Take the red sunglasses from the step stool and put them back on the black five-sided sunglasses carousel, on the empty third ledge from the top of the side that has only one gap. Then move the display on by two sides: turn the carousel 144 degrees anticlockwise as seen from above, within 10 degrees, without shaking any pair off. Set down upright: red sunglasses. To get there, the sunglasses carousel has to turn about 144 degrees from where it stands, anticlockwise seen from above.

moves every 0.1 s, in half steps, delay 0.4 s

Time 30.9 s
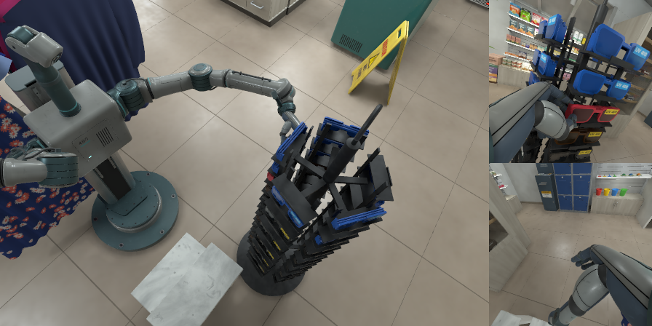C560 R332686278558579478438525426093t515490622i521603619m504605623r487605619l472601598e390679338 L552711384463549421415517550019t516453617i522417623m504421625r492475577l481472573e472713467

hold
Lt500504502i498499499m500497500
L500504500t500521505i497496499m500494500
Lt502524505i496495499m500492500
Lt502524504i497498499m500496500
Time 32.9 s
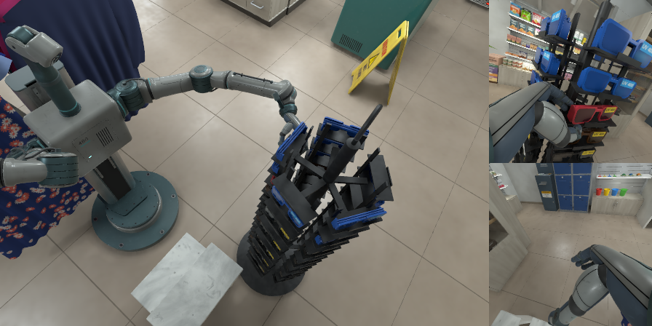C560 R332686278558579478438525426093t515490622i521603619m504605623r487605619l472601598e390679338 L554712385464549421415517550041t515473622i521417623m504417623r492475577l481472573e472714465

L474506552504496500500
L469526545510494498500
L467554529517490495500
L466576512524484494500
L465586504526482494500
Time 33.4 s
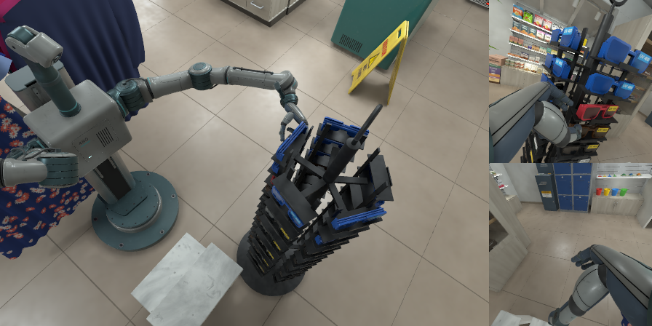C560 R332686278558579478438525426093t515490622i521603619m504605623r487605619l472601598e390679338 L554710396464549421415517549042t515473622i521416623m504417623r492475577l481472573e471713468

L465586504526482494500
L468576502522484495500
L473566503519488494500
L481552501516492496500
L489534500510494498500
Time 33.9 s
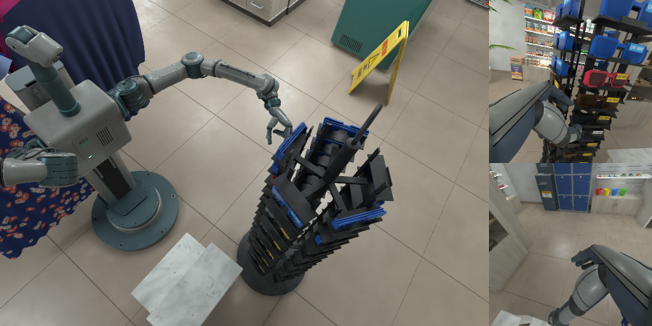C560 R332686278558579478438525426093t515490622i521603619m504605623r487605619l472601598e390679338 L545729402477565428409512540042t515473622i521416623m504417623r492475577l481472573e461717488

L496516500
L498504501
hold
hold
Ll502500499
